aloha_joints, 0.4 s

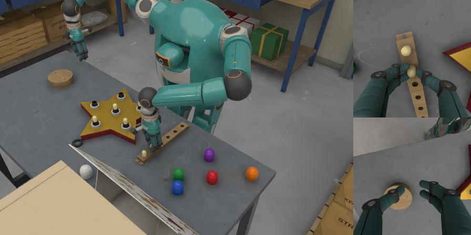R joints 59 113 -54 123 106 -76 -53, 319 -428 143, 0 1 -100, 15 99 1, 30, tips 0 -24 145, 12 23 146, -12 23 147. L joints 92 58 -89 105 -88 73 -40, 446 172 40, -1 1 -100, -26 -97 0, 11, tips 0 15 145, 12 -13 147, -12 -12 147. Torso joints 478. Base. Camera 1048 808 948, -57 -49 -66, -66 75 1
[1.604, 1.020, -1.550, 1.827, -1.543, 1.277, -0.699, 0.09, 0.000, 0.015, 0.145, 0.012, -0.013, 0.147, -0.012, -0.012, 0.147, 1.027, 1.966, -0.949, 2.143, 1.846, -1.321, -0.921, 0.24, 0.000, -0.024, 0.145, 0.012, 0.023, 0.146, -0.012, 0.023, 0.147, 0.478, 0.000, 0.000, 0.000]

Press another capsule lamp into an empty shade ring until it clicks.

[1.631, 1.035, -1.532, 1.840, -1.514, 1.306, -0.699, 0.00, 0.000, -0.004, 0.136, 0.012, 0.002, 0.141, -0.012, 0.003, 0.140, 1.027, 1.966, -0.950, 2.144, 1.846, -1.320, -0.921, 0.24, 0.000, -0.024, 0.145, 0.012, 0.024, 0.147, -0.012, 0.023, 0.147, 0.478, 0.000, 0.000, 0.000]
